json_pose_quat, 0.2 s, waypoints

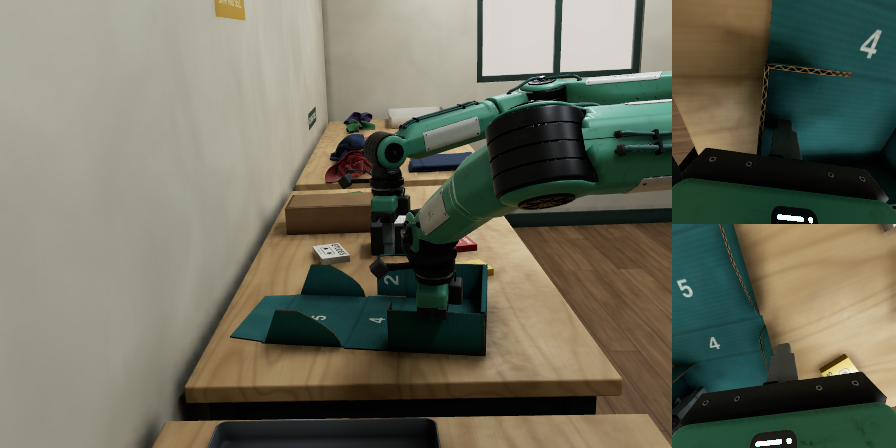R 750 -130 892, -1 0 -100, 8 -100 -1, 0. L 607 105 815, 1 -17 -99, 9 -98 17, 0. Base. Camera 403 1151 1316, 33 -91 -26, -94 -32 -5
{"right": {"position": [0.750, -0.130, 0.892], "rotation": [0.002, -0.999, -0.038, 0.003], "gripper": 0.000}, "left": {"position": [0.607, 0.105, 0.815], "rotation": [0.083, 0.996, 0.044, -0.001], "gripper": 0.000}, "base": [0.000, 0.000, 0.000]}

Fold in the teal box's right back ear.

{"right": {"position": [0.757, -0.121, 0.848], "rotation": [0.002, -0.999, -0.052, 0.004]}, "left": {"position": [0.608, 0.104, 0.802], "rotation": [0.085, 0.995, 0.044, 0.000], "gripper": 0.004}, "base": [0.000, 0.000, 0.001]}
